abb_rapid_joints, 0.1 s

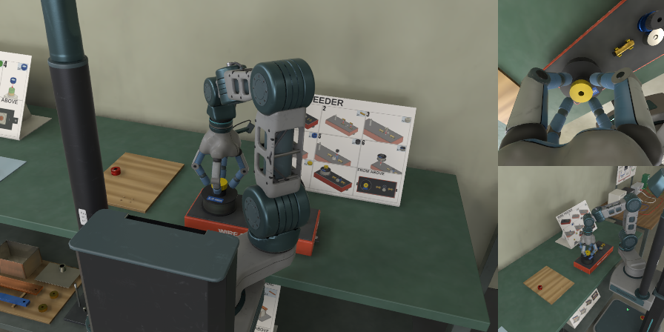R joints 39 -81 -4 124 0 60 -146, 401 85 131, 0 0 -100, -99 -14 0, 50, tips 0 -35 157, 35 0 157, 0 35 157, -35 0 158. Torso joints 575. Base. Camera -602 -228 816, 83 19 -52, 25 -97 5
MoveAbsJ [39.4,-81.1,-4.2,123.5,-0.3,60.4,-146.1], vmax, fine, tool0;
g_MoveTo 50.4;
Set_thumb [0.0,-34.7,157.2];
Set_index [34.7,0.0,157.0];
Set_middle [0.0,34.7,157.4];
Set_ring [-34.9,0.0,157.6];
Set_torso [575.3];
Set_base [0.0,0.0,0.0];

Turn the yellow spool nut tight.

MoveAbsJ [39.4,-81.1,-4.2,123.5,-0.3,60.4,-145.9], vmax, fine, tool0;
g_MoveTo 37.8;
Set_thumb [0.0,-31.7,156.2];
Set_index [30.6,0.0,156.0];
Set_middle [0.0,29.7,155.4];
Set_ring [-29.9,0.0,155.6];
